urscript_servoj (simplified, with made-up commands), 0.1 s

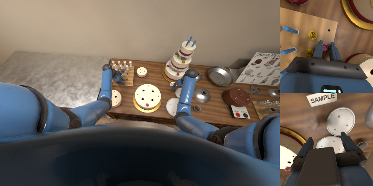R joints 11 15 93 0 -108 -11, 515 -300 110, 0 0 -100, 0 -100 0, 94. L joints 12 22 69 26 -93 85, 568 222 58, 5 -44 -90, -99 -11 0, 26. Torso joints 710. Base. Camera 92 7 854, 42 5 -90, 11 -99 0
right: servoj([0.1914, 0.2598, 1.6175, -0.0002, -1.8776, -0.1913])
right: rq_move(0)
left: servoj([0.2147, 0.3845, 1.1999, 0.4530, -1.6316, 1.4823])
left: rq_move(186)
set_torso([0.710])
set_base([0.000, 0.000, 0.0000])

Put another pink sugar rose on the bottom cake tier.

right: servoj([0.1923, 0.2592, 1.6185, 0.0003, -1.8777, -0.1922])
left: servoj([0.1909, 0.3532, 1.3499, 0.4590, -1.7294, 1.5556])
left: rq_move(199)
set_base([0.000, 0.000, 0.0002])
